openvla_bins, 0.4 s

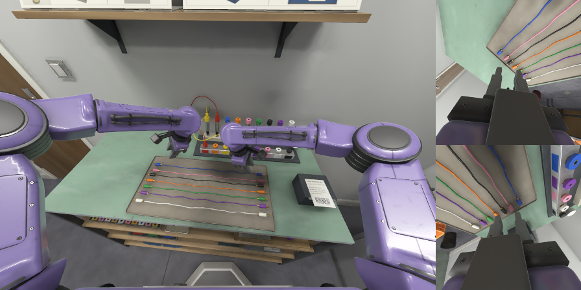R 131 95 613, 41 62 67, 39 -78 49, 28. L -194 30 608, -47 52 71, 36 85 -38, 28. Base. Head 0 46. Camera 619, 0 -70 -72

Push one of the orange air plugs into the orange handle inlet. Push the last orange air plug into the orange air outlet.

143 145 116 101 138 84 77 95 150 129 98 128 176 76 128 128 128 128 128
